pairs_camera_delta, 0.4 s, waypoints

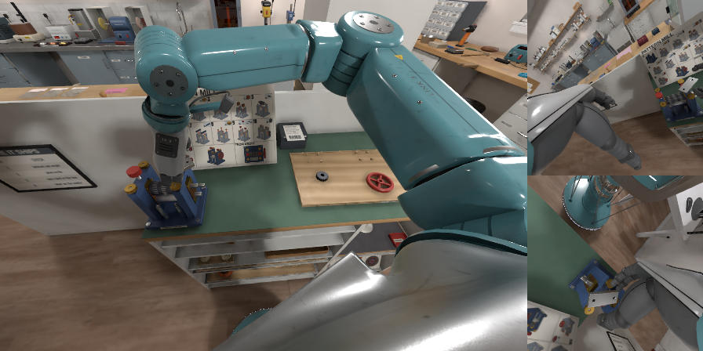R -195 -39 408, -33 -3 94, -21 98 -4, 58, tips 15 11 124, 24 83 125, 6 84 126. L -375 -42 119, 0 67 74, 50 64 -58, 96, tips 15 12 123, 21 -106 124, 4 -106 125. Base. Head -30 48. Camera 1382, 0 -67 -74

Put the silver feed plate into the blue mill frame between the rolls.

R: position x=+13 y=+12 z=+2 rotation rx=+22.5 ry=-14.4 rz=-13.6 grip=+1 thumb thumb_x=+0 thumb_y=+0 thumb_z=+0 index index_x=+0 index_y=+0 index_z=+0 middle middle_x=+0 middle_y=+0 middle_z=-1 | L: position x=+0 y=+0 z=+0 | base forward=+0 left=+0 turn_left=+0.0
